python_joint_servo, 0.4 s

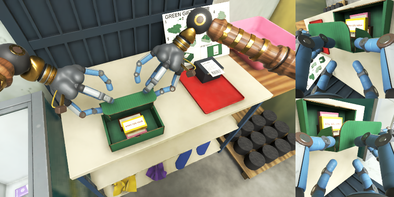R joints 44 60 -72 89 93 -78 -6, 749 -86 1033, 1 69 -72, 74 48 47, 64, tips 0 -42 179, 42 0 179, 0 42 178, -41 0 178. L joints 31 84 -99 62 133 -76 -43, 782 81 1033, -26 -64 -72, -50 73 -47, 65, tips 0 43 179, 42 0 179, 0 -42 179, -42 0 179. Torso joints 393. Base. Camera 362 152 1530, 53 -32 -78, -53 -85 0
right.servo_j([0.773, 1.041, -1.255, 1.550, 1.620, -1.358, -0.102])
right.gripper.move(0.064)
right.move_thumb(0.000, -0.042, 0.179)
right.move_index(0.042, 0.000, 0.179)
right.move_middle(0.000, 0.042, 0.178)
right.move_ring(-0.041, 0.000, 0.178)
left.servo_j([0.550, 1.469, -1.727, 1.090, 2.329, -1.318, -0.759])
left.gripper.move(0.065)
left.move_thumb(0.000, 0.043, 0.179)
left.move_index(0.042, 0.000, 0.179)
left.move_middle(0.000, -0.042, 0.179)
left.move_ring(-0.042, 0.000, 0.179)
torso.move(0.393)
base.move(0.000, 0.000, 0.000)

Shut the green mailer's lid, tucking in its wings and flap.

right.servo_j([0.751, 1.043, -1.295, 1.550, 1.588, -1.379, -0.195])
right.move_middle(0.000, 0.042, 0.179)
right.move_ring(-0.042, 0.000, 0.178)
left.servo_j([0.542, 1.474, -1.770, 1.136, 2.283, -1.297, -0.840])
left.gripper.move(0.063)
left.move_thumb(0.000, 0.041, 0.179)
